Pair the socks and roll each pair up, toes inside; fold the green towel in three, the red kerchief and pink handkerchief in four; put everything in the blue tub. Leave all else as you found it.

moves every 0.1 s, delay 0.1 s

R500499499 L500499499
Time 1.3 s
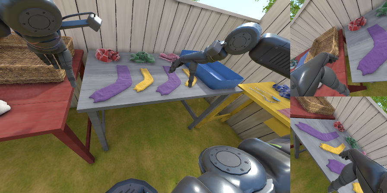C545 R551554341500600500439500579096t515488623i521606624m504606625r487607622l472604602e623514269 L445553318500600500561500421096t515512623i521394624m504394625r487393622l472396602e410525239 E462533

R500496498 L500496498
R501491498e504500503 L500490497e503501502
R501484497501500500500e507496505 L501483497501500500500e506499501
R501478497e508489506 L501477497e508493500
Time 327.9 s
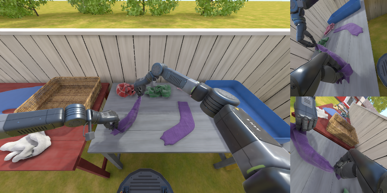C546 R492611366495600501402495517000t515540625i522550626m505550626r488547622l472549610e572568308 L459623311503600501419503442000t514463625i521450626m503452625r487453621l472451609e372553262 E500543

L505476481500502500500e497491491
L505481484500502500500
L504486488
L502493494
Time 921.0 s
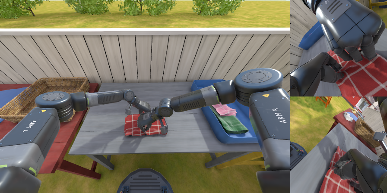C546 R500637315501600500400501499000t515537625i522550626m505550625r487548622l472549609e588546305 L501644343500600500400500500004t515465626i522447626m504446627r487449622l472451609e418568303 E500543

Lt504461481i497522490m501511494
Lt504461480i497523489
Lt504461480m501512494
hold
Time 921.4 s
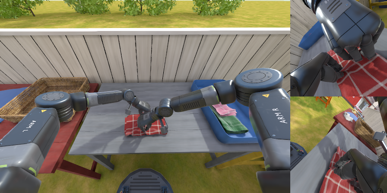C546 R500637315501600500400501499000t515537625i522550626m505550625r487548622l472549609e588546305 L500644343499600500400499500000t516462625i522448626m504448626r487452622l472451609e418568303 E500543

hold
hold
Lm498511494
L499502499
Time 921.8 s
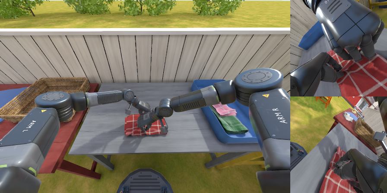C546 R500637315501600500400501499000t515537625i522550626m505550625r487548622l472549609e588546305 L500644343499600500400499500000t517462625i521448626m507448626r487452622l472451609e418568303 E500543

hold
L499500499t504462480i497524489
L499499499
L500496499
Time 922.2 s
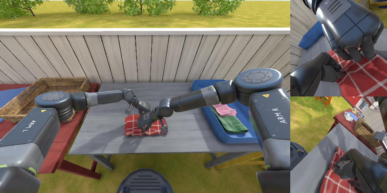C546 R500637315501600500400501499000t515537625i522550626m505550625r487548622l472549609e588546305 L500643343499600500400499500000t516462625i522448626m503448626r487452622l472451609e418568303 E500543

L500492499
L499489499
L499487499t504461480
L500488500
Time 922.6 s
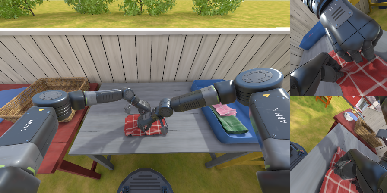C546 R500637315501600500400501499000t515537625i522550626m505550625r487548622l472549609e588546305 L500640342499600500400499500000t516462625i522448626m503448626r487452622l472451609e417567303 E500543

L501489500
L500493499
L500496499
hold
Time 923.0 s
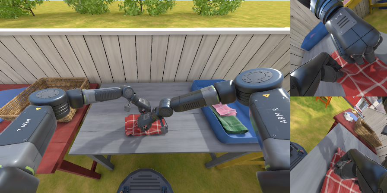C546 R500637315501600500400501499000t515537625i522550626m505550625r487548622l472549609e588546305 L500637342499600500400499500000t516462625i522448626m503448625r487452622l472451609e416565303 E500543

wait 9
R500494499 L500494499
R500488499 L500488499
R500482500 L500481500
R500478500e504486497 L500477499e497486501
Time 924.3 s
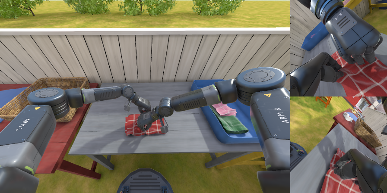C546 R500635315501600500400501499000t515537625i522550626m505550625r487548622l472549609e589545305 L500635343499600500400499500000t516462625i522448626m503448625r487452622l472451609e416564303 E500543

R501475499 L500474499e498484502
R501474500 L500474500e498485501
R501475501 L500474500499499500500
R501475501500499500500 L500474501
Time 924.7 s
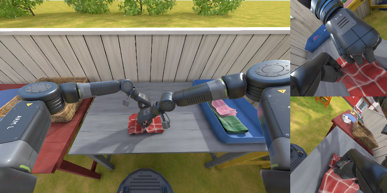C546 R501625315501600500400501499000t515537625i522550626m505550625r487548622l472549609e591539303 L500625343499600500400499500000t516462625i522448626m503448625r487452622l472451609e414557303 E500543

R501475502 L500475502500498500500
R501475502500498500500 L500475503500498500500
R502475503500498500500 L500475503500498500500
R502475504500498500500 L500475503500498500500e500485500
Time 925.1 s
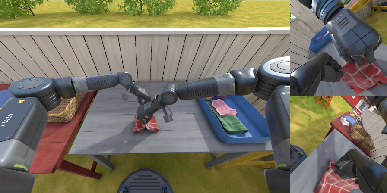C546 R501615316501600500400501497000t515537625i522550626m505550625r487548622l472549609e594536301 L500615344499600500400499498000t516462625i522448626m503448625r487452622l472451609e413552303 E500543

R503475505500498500500 L500475504500497500500
R503475505500497500500e504492496 L501475505500497500500
R504476505500496500500 L501475505500496500500
R505476506500495500500 L502476505500495500500
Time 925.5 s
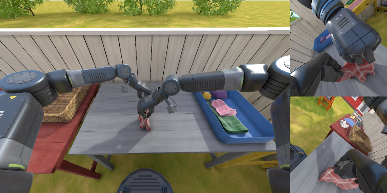C546 R502605318501600500400501494000t515537625i522550626m505550625r487548622l472549609e596533300 L500605346499600500400499494000t516462625i522448626m503448625r487452622l472451609e413547303 E500543

R507478507499495500500 L502477506500495500500
R508479507500495500500 L503478507500495500500
R507483506500496500500 L502482506500496500500
R505487504500497500500 L502487504500497500500
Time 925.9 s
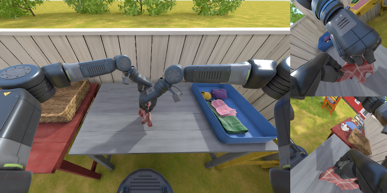C546 R505596322501600500401501487000t515537625i522550626m505550625r487548622l472549609e598533298 L501595349499600500401499487000t516462625i522448626m503448625r487452622l472451609e415542303 E500543

R502492502 L501493501
L500497500
R500499499
hold
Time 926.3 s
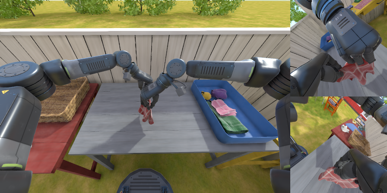C546 R506592323501600500401501484000t515537625i522550626m505550625r487548622l472549609e599532298 L501592350499600499401499484000t516462625i522448626m503448625r487452622l472451609e415540303 E500543

hold
hold
hold
hold
